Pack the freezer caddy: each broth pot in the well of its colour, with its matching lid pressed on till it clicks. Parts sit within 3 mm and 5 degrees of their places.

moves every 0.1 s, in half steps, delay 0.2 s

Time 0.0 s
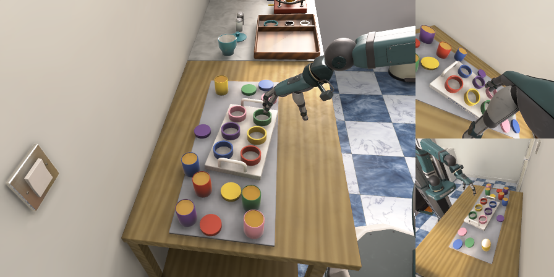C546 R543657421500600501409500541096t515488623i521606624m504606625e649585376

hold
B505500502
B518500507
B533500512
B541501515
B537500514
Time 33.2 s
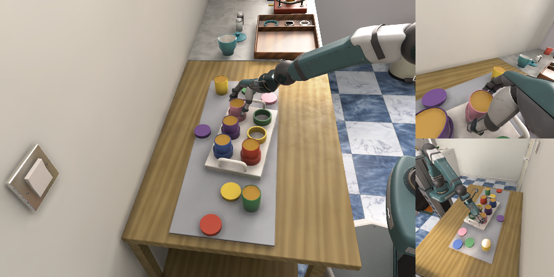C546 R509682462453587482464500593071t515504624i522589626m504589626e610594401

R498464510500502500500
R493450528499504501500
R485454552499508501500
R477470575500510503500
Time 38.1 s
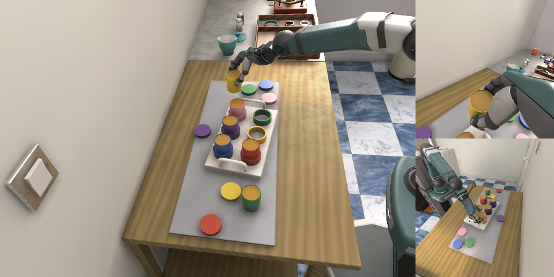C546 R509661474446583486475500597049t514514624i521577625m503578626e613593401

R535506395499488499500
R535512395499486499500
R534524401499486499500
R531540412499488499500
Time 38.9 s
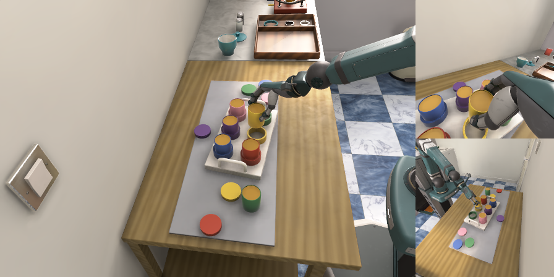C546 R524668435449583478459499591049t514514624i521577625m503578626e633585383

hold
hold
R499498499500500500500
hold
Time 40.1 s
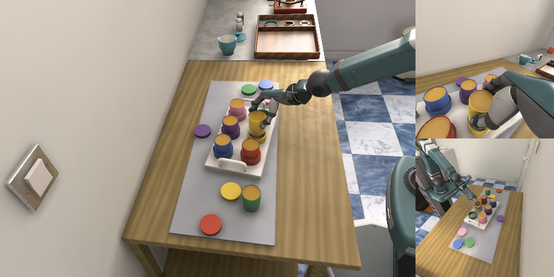C546 R524672432449583476458500591049t514514624i521577625m503578626e632585383

R501534501
R501538501
R500532500
R500522500
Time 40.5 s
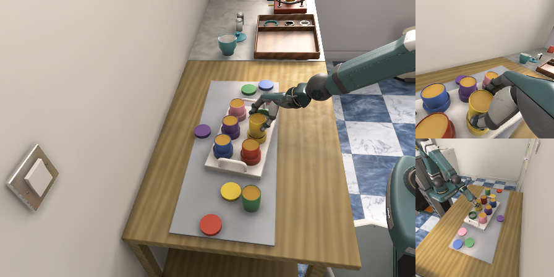C546 R524676433449583477458500591049t514514624i521577625m503578626e630585385

R501510499
hold
hold
hold
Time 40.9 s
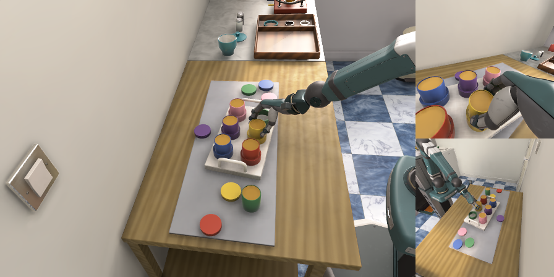C546 R524682433449583477458500591049t514514624i521577625m503578626e627586386

hold
R500500500t500511499i500493499m501495499
Rt500504500i500498500m500498500
Rt500499500i500501500m500501500
Rt500497500i500503500m500503500
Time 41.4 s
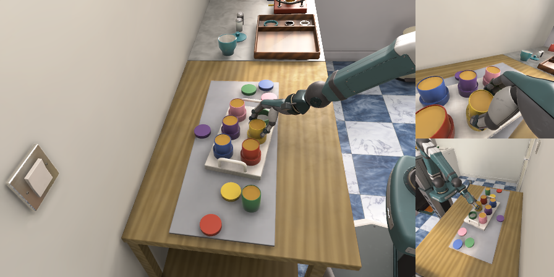C546 R524682432449583477458500591049t514514624i521577625m504578626e627586386

Rt500495500i500505500m500505500
Rt500490500i500512500m500512500
Rt501493500i500509500m500509500
hold
R500498500
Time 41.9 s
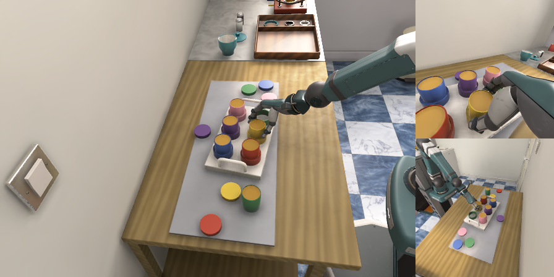C546 R524682432449583477458500591066t514506625i522587626m504587626e627586386

R500484500
R500468497
R497452479501494499500
R491444457502486496500
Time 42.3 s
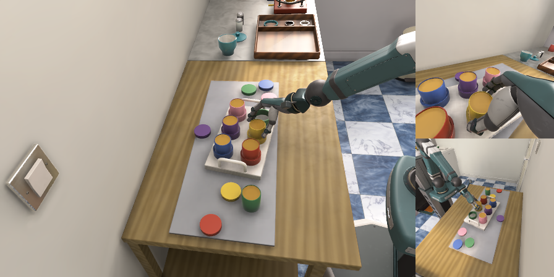C546 R524680432449583477458500591071t515504624i522589626m504589626e627586386

R485456427505478493500
R480478404505470490500
R477494394506466489500t500501500
R475498390508464490500
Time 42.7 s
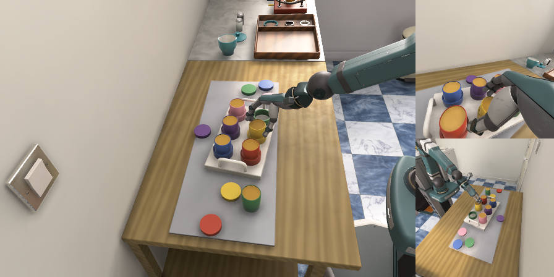C546 R523670421455585473448500585071t515504624i522589626m504590626e634584382

R477502388506464492500
R477504388506464492500
R477506391507464493500
R478508393507464493500
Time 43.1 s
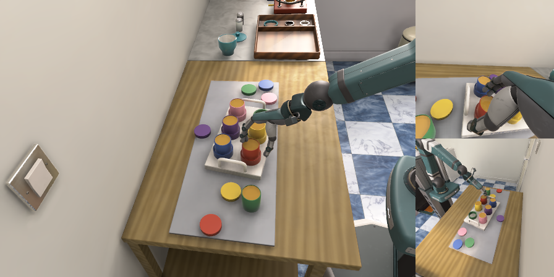C546 R519670399469590468428500569070t515505624i522589626m504590626e635584380

R481512396507466493500
R482518403507470496500
R486520429506478497500
R491522454503486497500
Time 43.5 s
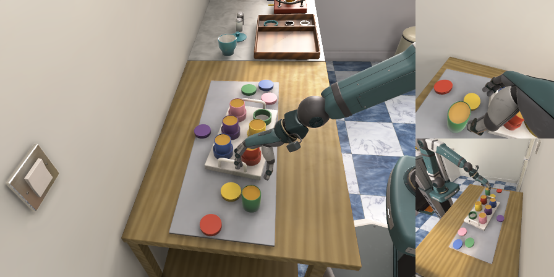C546 R515672378482593468413500549070t515505624i522589626m504590626e631585379

R495514477
hold
hold
hold
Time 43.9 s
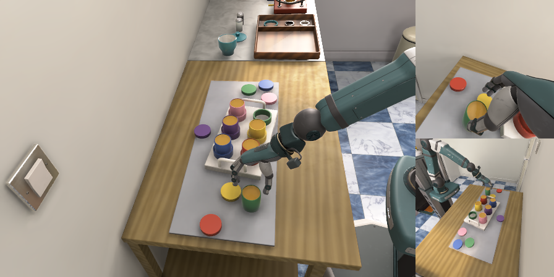C546 R513676370486594469409500541070t515505624i522589626m504590626e626585378

hold
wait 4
R503516500
R503534500
R500544500
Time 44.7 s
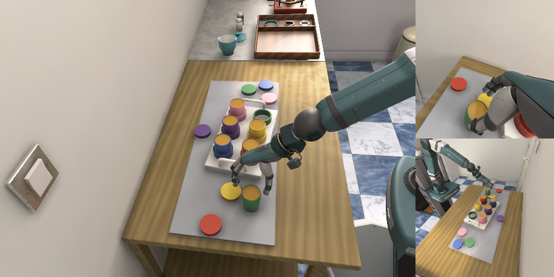C546 R513676370486594469409500541070t515505624i522589626m504590626e626585378

R500546500
R500536500
R500524500
R500512500
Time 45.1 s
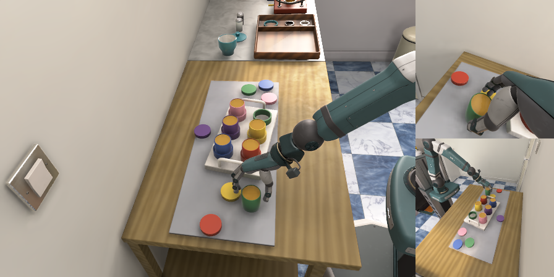C546 R514685370486594469409501541070t515505624i522589626m504590626e622586378

hold
hold
Rt500506500i500495500m500494500
Rt500512500i500489500m500488500
Rt500512500i500489500m500488499
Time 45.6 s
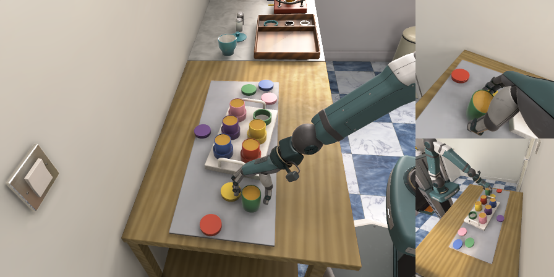C546 R514687370486594469409500541070t515505624i522589626m504589626e620587377

Rt500511500i500489500m500487499
Rt500499500i499500500m500499500
Rt500504499i499498499m501499499
Rt500511499i499496499m501498499
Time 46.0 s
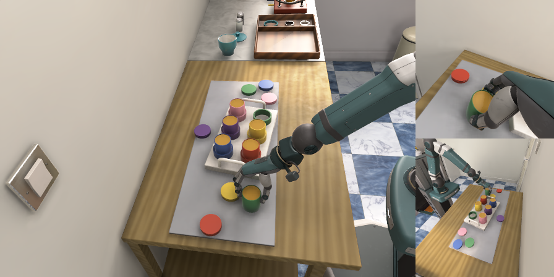C546 R514687370486594469409500541050t515514625i522578626m503578626e620587377

Rt500515498i500493499m500496499
R500496500m500495499
R501484501t501515498i500490499m500492499
R501468504
R502442514501502501500
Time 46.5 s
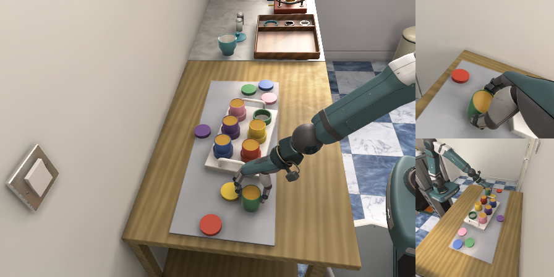C546 R514687370486594469409501541049t515515624i521578625m504579625e620587378

R506424527500506500500
R512420549500512500500
R515428570500516500500
R519444586500520500500
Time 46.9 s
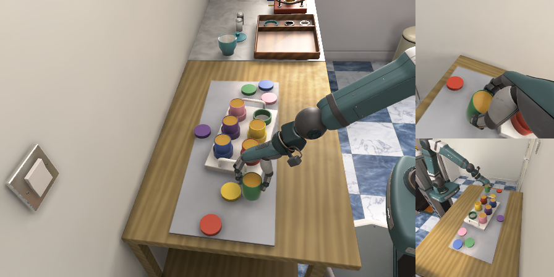C546 R515674374485594469410500544048t516515624i521578625m504578626e627585378

R521458594500522500500
R522470602500522500500
R523480606501524499500
R522486607500524500500
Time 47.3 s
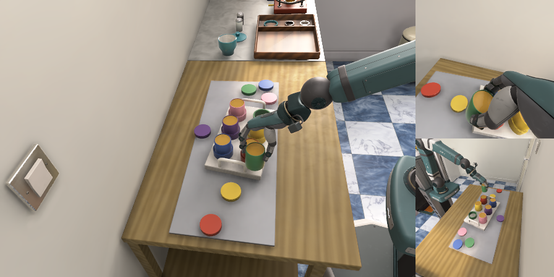C546 R518663392480594471418500557048t516515624i521578625m504578626e636584379

R523492609500524500500
R523496612501524499500
R523500612501524499500
R525500610501524501500
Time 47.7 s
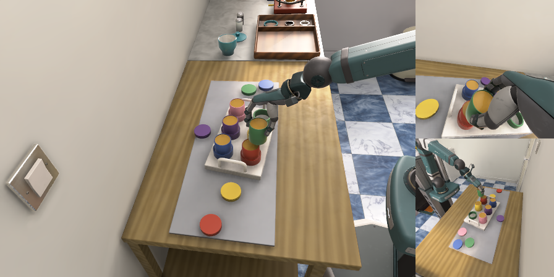C546 R523660413476594475429500571048t516515624i521578625m504578626e637584379

R525502610501524501500
R525508610500522500500
R523516606501522499500
R521536592500518500500
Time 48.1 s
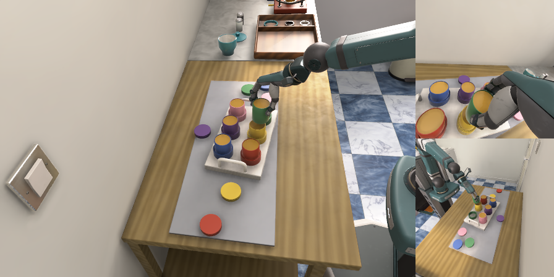C546 R527660436472594480443500582048t516515624i521578625m504578626e635584382

R518552573501514501500
R512552546500508500500
R508538520
R504522507
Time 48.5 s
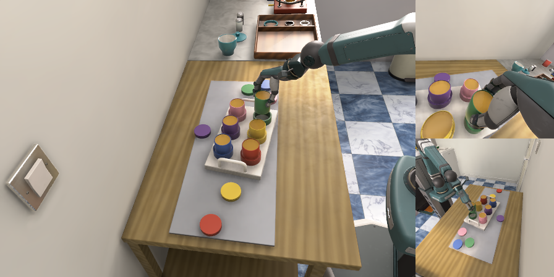C546 R530668453470594483453500588048t516515624i521578625m504578626e629586388

R503508503501500501500
hold
Rt499515498
hold
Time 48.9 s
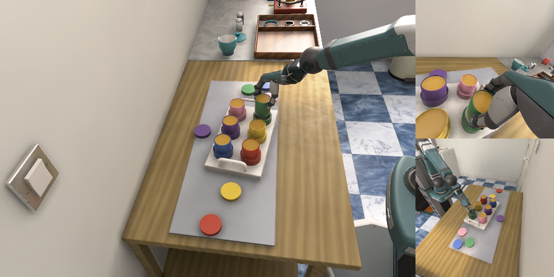C546 R531672454469594484454500589048t516515624i521578625m504578626e627586390

R500510500
R500522500
R500532500
R500536500
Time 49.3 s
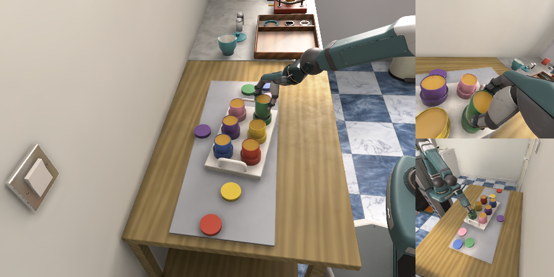C546 R531674454469594484454500589048t514515624i521577625m504578626e626586390

R500530500
R500520500
Rt502515498i500492499
R501504501
